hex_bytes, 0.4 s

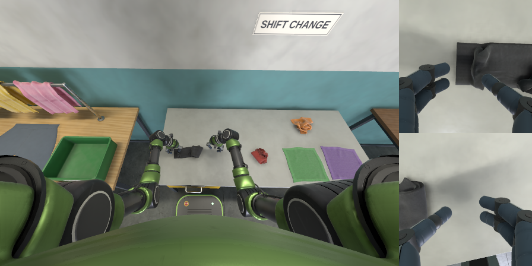R 109 893 384, 0 100 0, 97 0 -25, 37, tips 0 -27 145, 12 27 146, -12 27 146. L -186 940 385, 0 100 0, 100 0 8, 42, tips 0 31 145, 12 -29 146, -12 -29 146. Base. Head 0 60. Camera 1796, 0 87 50, 100 0 0

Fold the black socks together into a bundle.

800800800800800800B5480080080080080080080080080080785E8EC8017FB7C2A1A800800800800800800800800800800800800800800
